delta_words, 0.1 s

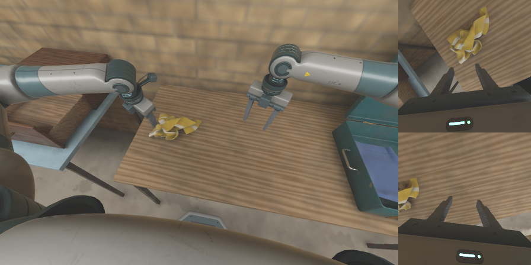R 232 485 391, 0 100 0, 82 0 -57, 75. L -222 503 422, -4 97 24, 79 18 -58, 66. Base. Head 10 55. Camera 707, 0 82 57, 100 0 0

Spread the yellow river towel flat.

R left 13 down 10 away 19 cw 8 close 4 L right 13 down 12 away 9 tipaway 5 cw 6 tipleft 1 B500500500
